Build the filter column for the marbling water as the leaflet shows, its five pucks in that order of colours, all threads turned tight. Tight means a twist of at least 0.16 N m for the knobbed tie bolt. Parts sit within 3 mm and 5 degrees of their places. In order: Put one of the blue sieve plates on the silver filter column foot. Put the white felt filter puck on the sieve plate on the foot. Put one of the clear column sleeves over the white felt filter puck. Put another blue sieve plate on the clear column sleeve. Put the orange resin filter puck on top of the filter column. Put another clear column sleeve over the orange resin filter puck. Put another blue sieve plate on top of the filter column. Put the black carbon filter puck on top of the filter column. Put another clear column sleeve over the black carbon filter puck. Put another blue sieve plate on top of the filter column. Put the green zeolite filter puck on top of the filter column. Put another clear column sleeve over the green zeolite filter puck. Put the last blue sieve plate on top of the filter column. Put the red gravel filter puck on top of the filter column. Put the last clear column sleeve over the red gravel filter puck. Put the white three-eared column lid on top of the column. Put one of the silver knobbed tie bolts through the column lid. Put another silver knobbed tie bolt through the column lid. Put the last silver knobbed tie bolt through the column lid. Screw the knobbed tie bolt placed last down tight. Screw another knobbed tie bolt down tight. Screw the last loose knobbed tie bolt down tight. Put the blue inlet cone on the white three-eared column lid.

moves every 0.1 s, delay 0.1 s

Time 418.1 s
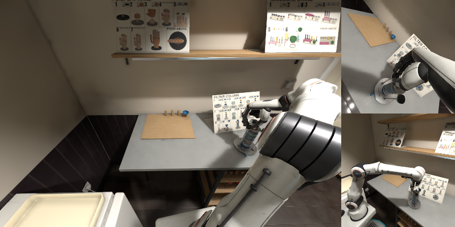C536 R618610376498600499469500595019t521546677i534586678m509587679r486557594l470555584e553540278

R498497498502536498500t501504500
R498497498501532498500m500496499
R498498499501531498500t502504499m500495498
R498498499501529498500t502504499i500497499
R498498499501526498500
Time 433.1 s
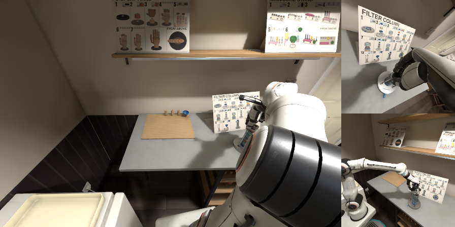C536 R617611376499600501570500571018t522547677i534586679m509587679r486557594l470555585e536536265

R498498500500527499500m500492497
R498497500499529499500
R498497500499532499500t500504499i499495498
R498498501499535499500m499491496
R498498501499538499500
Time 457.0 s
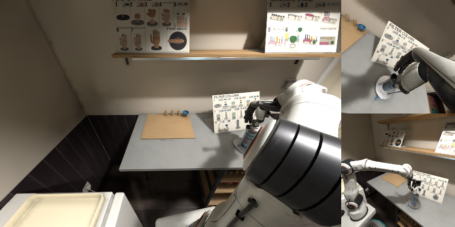C536 R618607376501600504496496600031t521541676i534592678m509593678r486557594l470555585e545537271

R501500500500464501500
R502500500500462502500
R501501500499465502500
R501505500499479502500
R499509500499493502500
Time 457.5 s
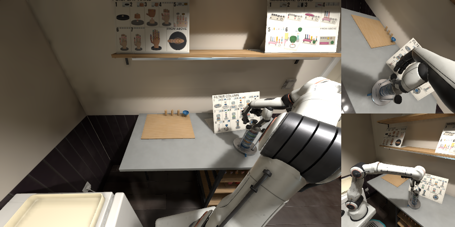C536 R618608376499600504446496584031t521541676i534592678m509593678r486557594l470555585e561543283

R499510499
R499507499
R499504499
R499502499
hold
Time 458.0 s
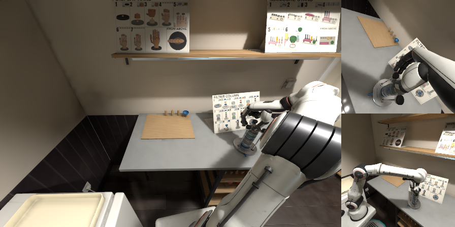C536 R618612376497600503445496583031t521541676i534592678m509593678r486557594l470555585e562544284

hold
Ri500499500
Rt500505500i500495500m500495500
Ri500495500
Ri500495500m500495500
Rt500503500i500495500m500495500
Rt500503500i500499500m500495500
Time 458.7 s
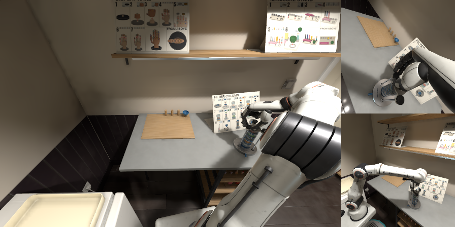C536 R618612376497600503445496583019t522545677i534586679m509586678r486557594l470555585e562544284

Rt499500500i500498500m500499500
Rt500505498i499496498m500498498r500500498l500500499
Rt501511497i499493498m500495497r500500496l501500496
R499500499500501500500t501509497i499494498m500495498r500500496
R500499499500503500500t501509498r500500496l501501496
R500499499500507499500r500500496l501501496
R499499499500511499500i499494498r500500496
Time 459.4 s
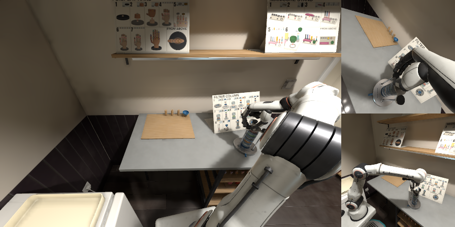C536 R618612376498600503449496586017t522547676i534586678m509585678r486557588l470556579e561543283

R499499499501514500500t501510497m499495498r500501496l500501497
R499499499501515500500t501511497i498493498m499494498r500501496l500501497
R499499498500515499500t502513496i498493498m500494497r500501496l500501497
R499499499500515499500r499501497l500501497
R499499499501512499500i499492497r499501498
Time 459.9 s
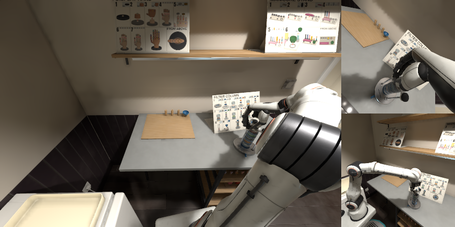C536 R618612376498600503475496597017t521548676i534586678m509585677r486558582l470558574e553540278

R499499499501507499500r499502498l500501498
hold
hold
R499498499500506500500i498492498r500502499
R499498499500512500500
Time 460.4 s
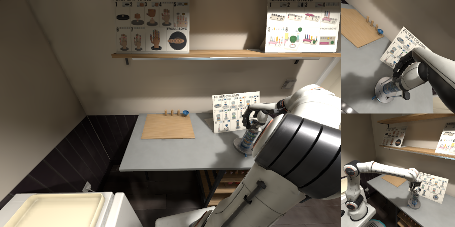C536 R618612376499600504485496599017t521548676i534585678m509586677r486560580l469559572e550539275

R499498499500510500500
hold
R499499499500502499500
hold
hold
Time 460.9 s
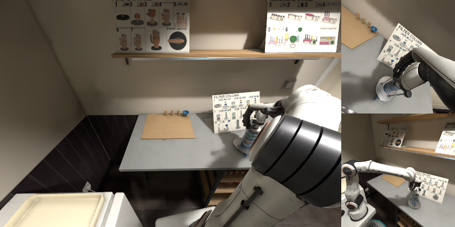C536 R618612376500600504494496600016t520548676i534585678m509586678r486561579l469559572e547538273

Rt505512497m499492497
R500498499500501500500
R500498499500506500500
R499499499501511500500
R499499499501509499500
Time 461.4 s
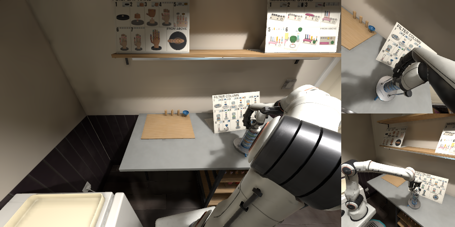C536 R618612376499600504503496600016t520547676i534585678m509585678r486561579l469559572e545537272

R499499499500505499500
hold
hold
R500498499500507500500
R499498499500512500500t506513496
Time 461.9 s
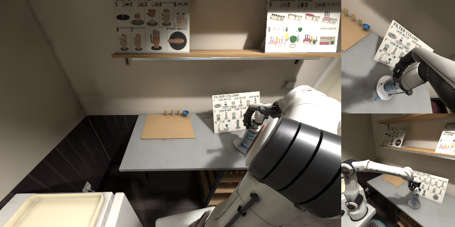C536 R618612376500600504513496599016t520547676i534584678m509585678r486561579l469559572e543537271

R499499499500510500500
R499499499500505500500
hold
R500499499500501499500
hold
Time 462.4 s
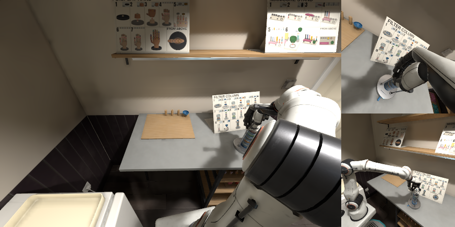C536 R618612376501600504520496598016t520548676i534584678m509586678r486561579l469559572e542537269

hold
R499498500500507500500
R499498500500512500500t507513497
R499498499501510500500
R499499499501505500500
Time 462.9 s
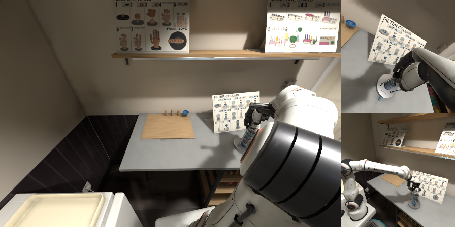C536 R618612376501600504531496595016t520547676i534584678m509585678r486561579l469559572e539536267

hold
hold
Rt506510497i498494498m500495498
R500499500500499500500t502503499i499498499m500498499
R500499500500497500500t499500500i500501500m500501500
R500499499500494500500t498499500i500502500m500501500
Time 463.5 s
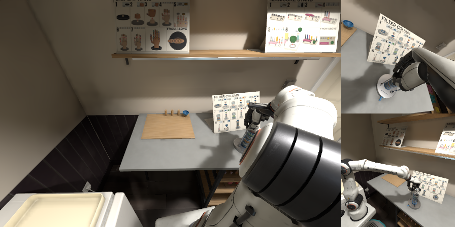C536 R618612376501600504529496596019t521545676i534586678m509586678r486561579l469559572e540536268

R500499499500484500500t499499500i500502500m500502500
R500500499500475500500t499498500i500502500m500502500
R501500500500469500500t500496500i500506500m500505500r500499502l500499502
R501500500499467501500i500505500r500496505
R501500500499476501500t501497500r500497508l500499506
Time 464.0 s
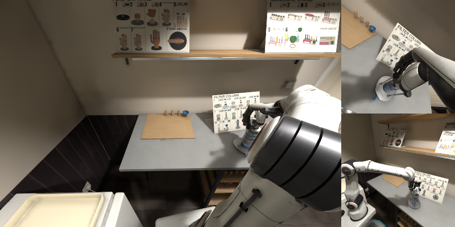C536 R618612376500600504479496598029t520542676i534592678m509592678r486558583l469558574e550538275

R500500499500488501500r500499505l502496506
Ri499500500r500500503l501498507
Rr500500503l500500504
Rl500501504
Rr500500503
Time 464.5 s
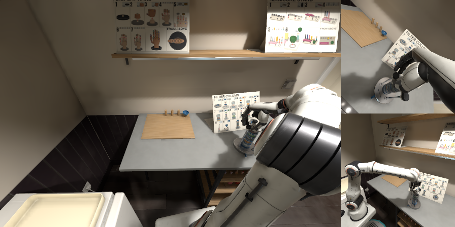C536 R618612376499600504473496596031t521541676i533592678m509593678r486557590l469556583e553540277

Rt500501500i500499500m500499500r500500504l501499502
Rt500504500i500495500m500495500
hold
Rt500504500i500495500m500495500r500500501
Rt500504500i500495500m500495500
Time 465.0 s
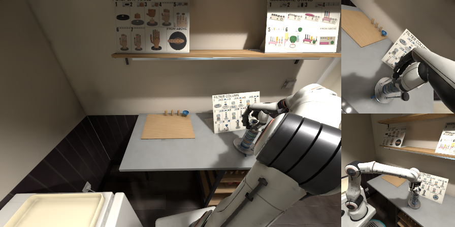C536 R618612376499600504474496596021t521545676i534587678m509587678r486557593l470555584e553540277

Ri500499500m500499500
Rt500501500i500498499m500498499
Rt501511497i499493498m500494497r500500498l500501498
Rt502520493i498488496m500489495r500500496l501501496
Rt503526491i498486495m499486494r500500496
Rr500500496l501501496
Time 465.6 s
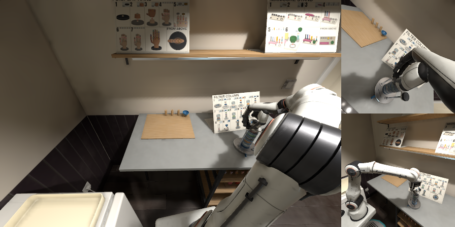C536 R618612376499600504474496596016t521548676i534585678m508585677r486557590l470556581e553540277

Ri497486496r500500496l501501497
Rm500488495r500500496l501501497
R499499500500501500500r500501496l500501497
R500499500500503500500
R499499499500507500500m500489495r499501496l500501497
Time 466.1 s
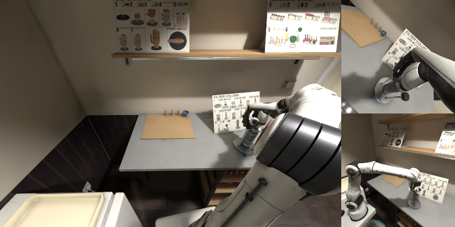C536 R618612376499600504475496597015t521548676i534585678m508584677r486558584l470558576e553539277

R499499499500512500500
R499499499500515500500r499501497l500501497
R499499499500515499500
R500499499500515499500t506525491r500502498l500501499
R500499499500516499500
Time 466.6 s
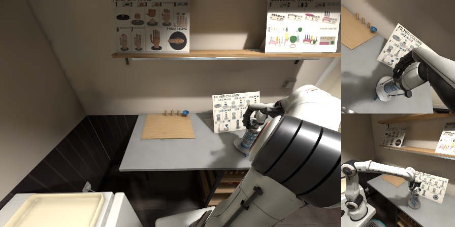C536 R618612376499600504503496600015t517548676i534583678m509586678r486560580l469559572e546537273

R500499499500512499500
R501499499500506499500t510525491m499486494r500502499
R501499499500503499500
hold
hold
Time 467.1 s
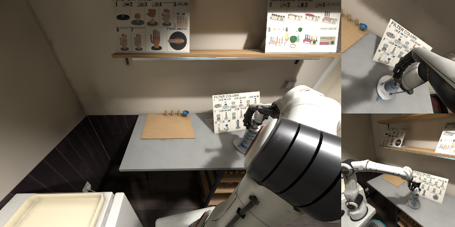C536 R618612376500600504512496599015t517548675i534583678m508586678r486561579l469560572e543537270

R501499500500507499500t511525492
R501498500500513499500
R501498499500510500500
R501499499500505500500
R502499499500503499500t512525491
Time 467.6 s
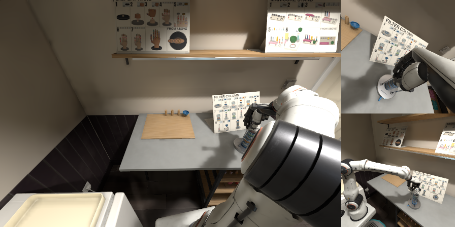C536 R617612376500600504525496597015t517548676i534583678m508586678r486561579l469560572e541536268

hold
hold
R501499499500507500500
R501498499500512500500t513525491i497488495
R501498499500510499500
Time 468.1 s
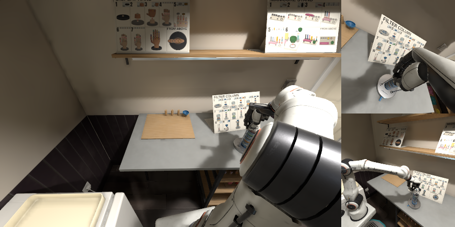C536 R618612376500600504534496594015t518548676i534583678m508586678r486561579l469560572e539536267

R501499499500506499500
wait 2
R500498500t509519494i498490496m500490496
Rt503506499i499496499m500497499
R500497499t500499500i500501500m500501500
R500496499t500499500m500502500
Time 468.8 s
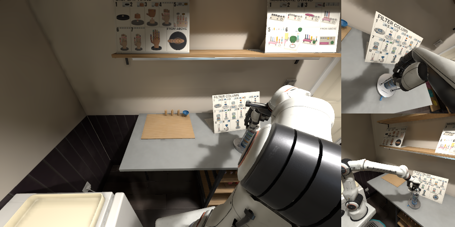C536 R618612376501600504538496592017t519547676i535585678m508585678r486561579l469560572e538536266

Rt500499500i500501500m500502500
R499496500t500498500i499502500m500502500
R499488500t500495500i499506500m500505500r500499502l500499502
R499481499t501495500i499506500l500500504
R499486499t502497500m501503500r500497508l500498505
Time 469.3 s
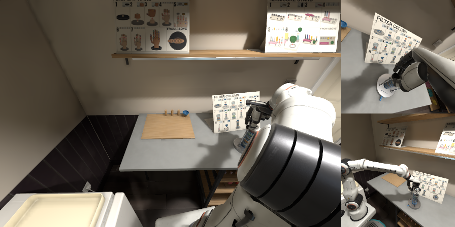C536 R618608376502600504539496592027t519543676i534590678m508591678r486561580l469559573e538536266

Ri500501500r500498505l501497508
R500500500r500498509
Rr500499507l501500502
R500499500500498500500t501502501i500496500m500497500r500499506l501499503
R504499503500488500500t501504501i500494500m500495500l501499503
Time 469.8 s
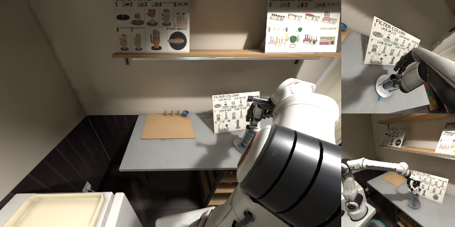C536 R618606376501600504537496593029t521541676i534592678m509591678r486557593l469556582e538536266

R509498506499478500500t501504500i500494500m500495500
R514499508499472501500i500499500m500499500
R517499510499468501500t500508498i499496499m500496499r500500499l500500499
R518500512499467501500t500502500i500498500m500498500r499500500l500500501
R518500513499466501500t500504499i500497499m500497499r500500499l501500500
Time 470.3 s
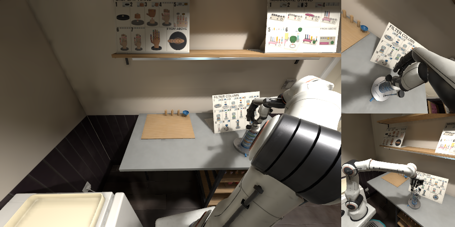C536 R624605380500600503492497600016t522549676i533585678m509586678r486557593l470555584e556541280

R516500511499469501500t501511497i499494498m499494498r500501496l501501497
R514500510499472501500t500499501i500501500m500501500r500500501l501500500
R513500509499474501500m500502501r500500502l500500501
R511502507499478501500
R508503505499481500500
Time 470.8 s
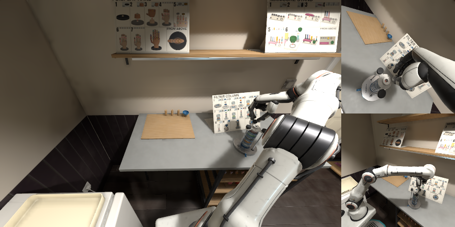C536 R633605386499600501438499579015t521548677i533585678m509585678r486557594l470556584e578557297

R506502504499483500500
R503501503499488501500
R501501502499493501500
R499500500
hold
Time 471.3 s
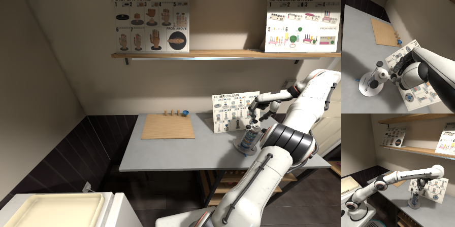C536 R635606388499600501424499565016t521548677i533585678m509585678r486557594l470556584e588570306

hold
hold
R499507499
R499513499500502500500
R498510499500511500500
